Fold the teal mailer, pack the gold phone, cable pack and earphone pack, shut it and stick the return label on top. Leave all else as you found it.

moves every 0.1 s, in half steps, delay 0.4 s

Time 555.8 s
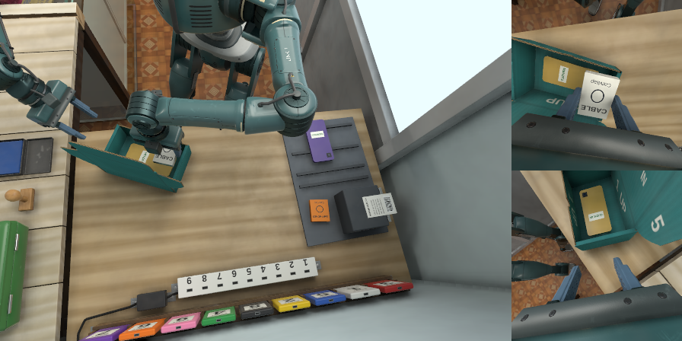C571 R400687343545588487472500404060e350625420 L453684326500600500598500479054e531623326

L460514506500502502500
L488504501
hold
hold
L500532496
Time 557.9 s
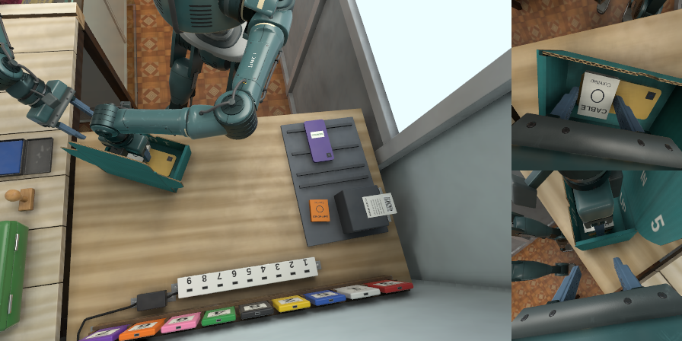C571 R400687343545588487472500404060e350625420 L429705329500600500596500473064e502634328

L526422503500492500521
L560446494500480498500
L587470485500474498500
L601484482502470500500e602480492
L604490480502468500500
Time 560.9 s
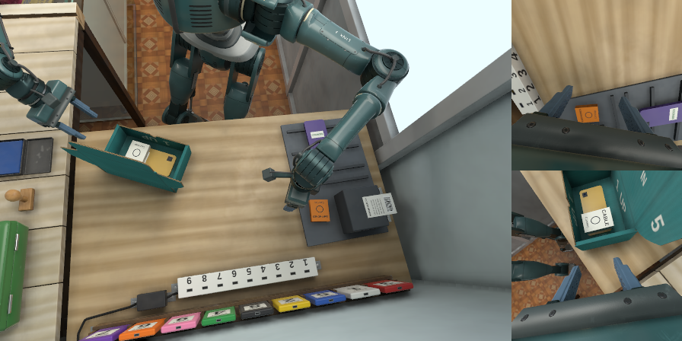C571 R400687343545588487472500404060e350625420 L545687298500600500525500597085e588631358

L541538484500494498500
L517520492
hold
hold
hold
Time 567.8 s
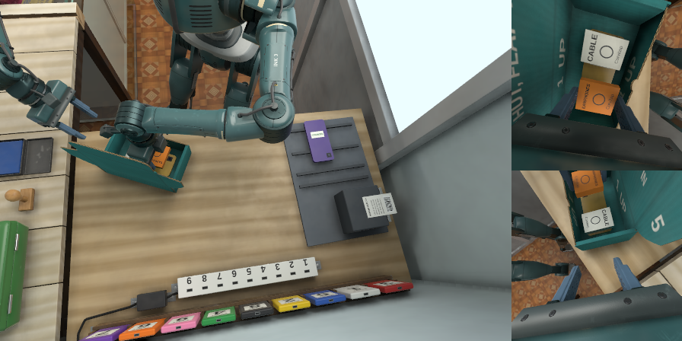C571 R400687343545588487472500404060e350626420 L447696325500600500527500596065e521631325

L500506500
Le500494500
hold
hold
L500502500500500500510
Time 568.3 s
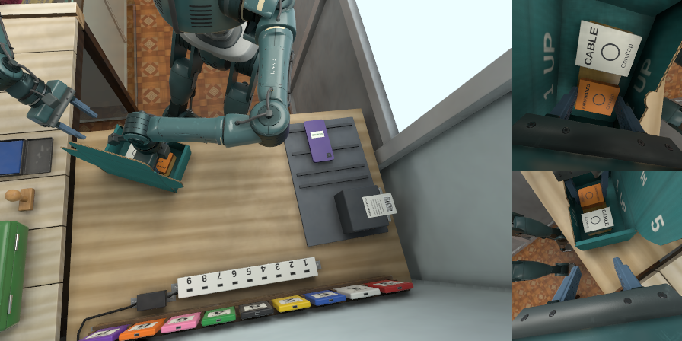C571 R400687343545588487472500404060e350626420 L447705325500600500527500596065e521636325

hold
hold
hold
L500494500
L500474500
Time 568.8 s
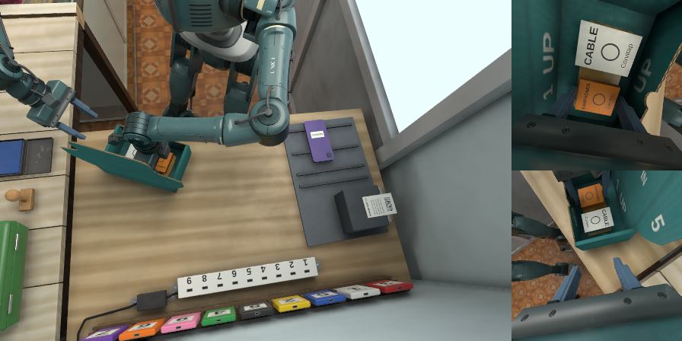C571 R400687343545588487472500404060e350625420 L447705325500600500527500596075e520636325

L500450500
L504426502500502500500
L510416503500508502475
L520432498498520504500
L530458495497530506500
L535478492497534508500
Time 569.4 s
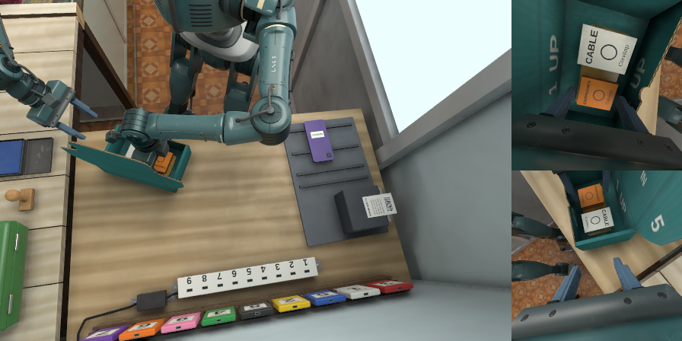C571 R400687343545588487472500404060e350625420 L447700325500600500527500596075e521633325

L535486492499534510500
L533492493499534508500
L533494493497534508500
L533492491497534508500
L533492493497536508500
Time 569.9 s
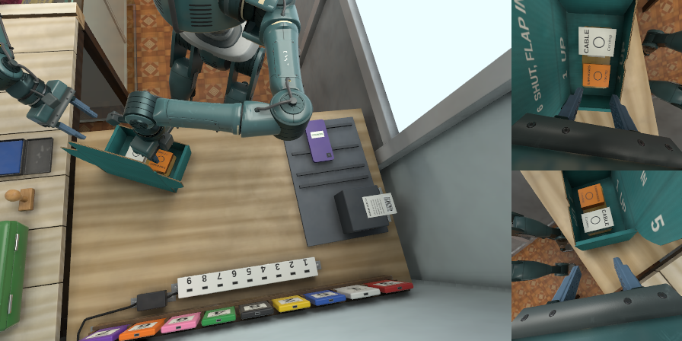C571 R400687343545588487472500404060e350625420 L453684325495600498546504589050e531627325

L533492493499536510500
L533492491499534510500
L535490490497534508500
L535490488497534510500
L538488480501532514500
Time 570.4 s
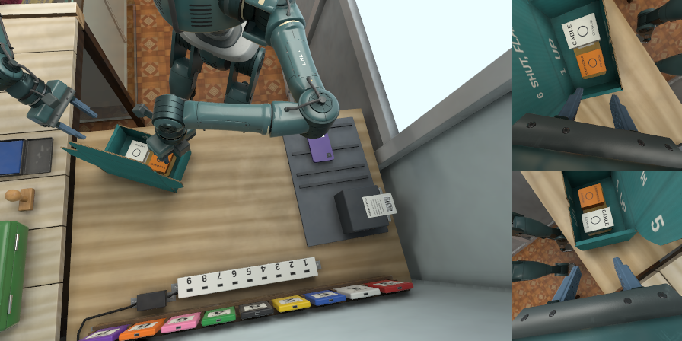C571 R400687343545588487472500404060e350625420 L463682323486599499572511569050e545628328

L541486470506526518500
L534486456512510519500
L523486447518492520500
L513488450520480516500
L506490455521474512500
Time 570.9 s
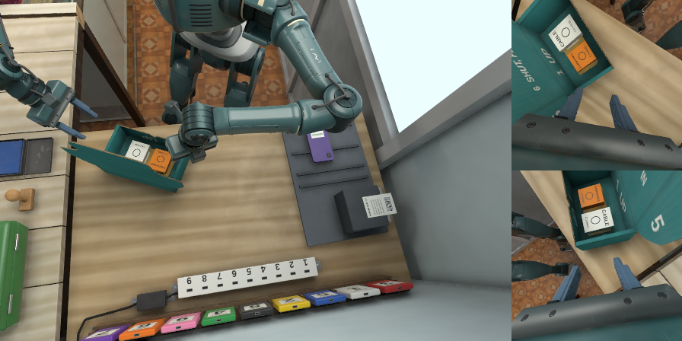C571 R400687343545588487472500404060e350625420 L472679319476597505588520543050e559630333

L502492458521472512500e500500498
L502492458519472512500
L502490458517470510500
R504500500500500502500 L502492460519470510500
R525504493503500508500 L500492460519472512500
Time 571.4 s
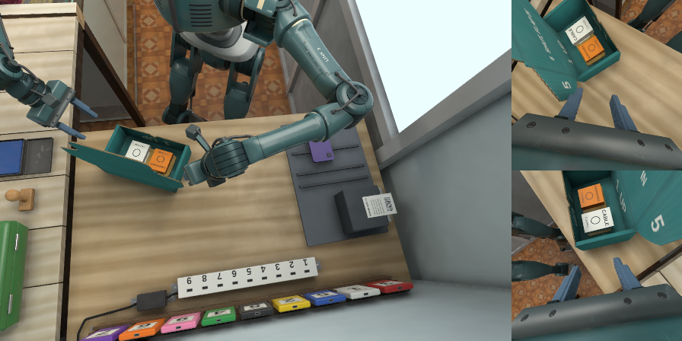C571 R400687343545588487472500404060e350625420 L478676307459590516580527553050e565632336

R549508485503498514500 L500492460519472512500
R558510480504498516500 L498494460521474512500
R555512483504500516500 L492494463521474512500
R537518488503500512500 L483496470521474510500
R520526494 L477496474523476510500
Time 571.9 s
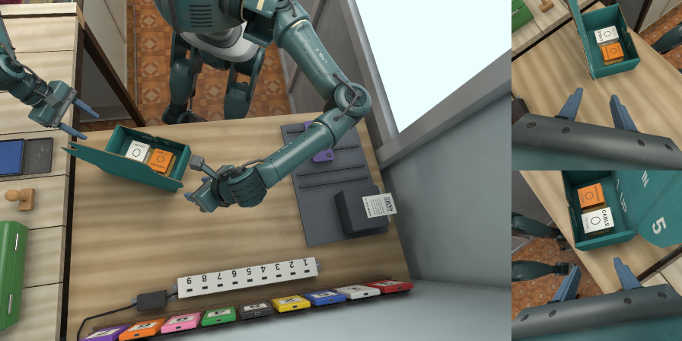C571 R402688343543589488472500404060e351625418 L479673295445581519559523577050e564634336

R506532497 L470498479525478512500
R500530500e505506491 L468500481525480512500
R498526500e504500496 L481502488515486507500
R498526500502500502500e503508494
hold
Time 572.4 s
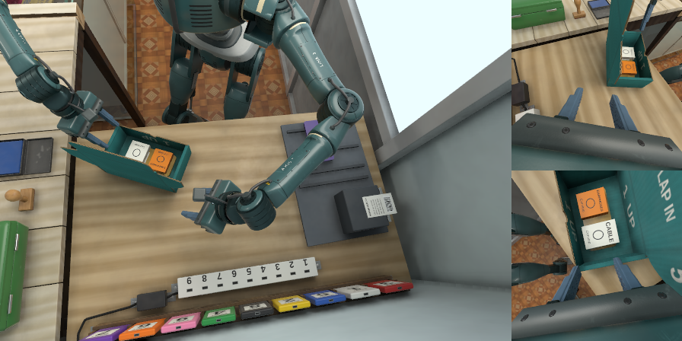C571 R414692339533594491473500404060e358623407 L476672286432570520537509593050e560636333

hold
hold
hold
L498502496
L497502494
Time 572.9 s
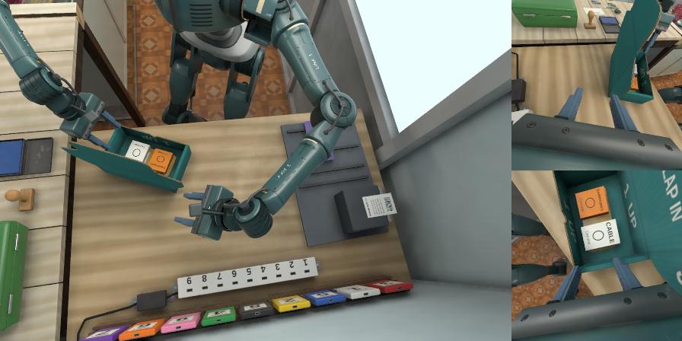C571 R415693339534594490473500404060e358623406 L472672284426564520527501596050e557638332

hold
L498502496502500500500
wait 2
L480504520
L462504542
L475504551
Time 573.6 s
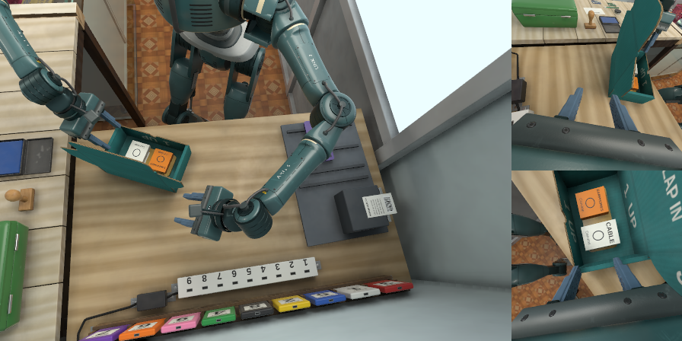C571 R415693339534594490473500404060e358623406 L471672284426564520527500596050e557638332

L495502551
L495502549e527492513
L480502546e517490508
L468502541
L459502536
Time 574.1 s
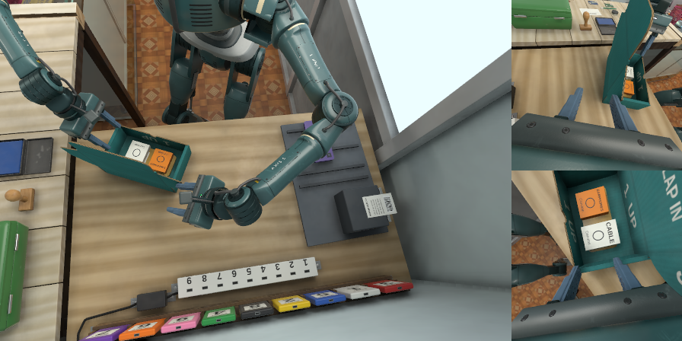C571 R415693339534594490473500404060e358623406 L466672291426564520527500596050e559638333

L450502527
L447504513500500500460
L451502497500500500460
L462502484500500500460
L477502492502500500460
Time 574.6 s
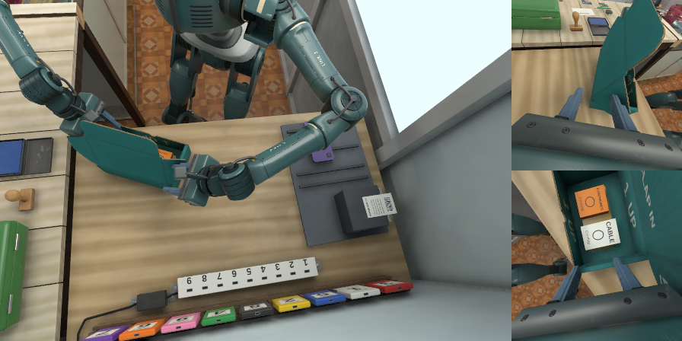C571 R414693339533594491473500404060e358623407 L462672303426564520527500596050e563636335

L490502503
L496502504
hold
hold
L498502498500498500500
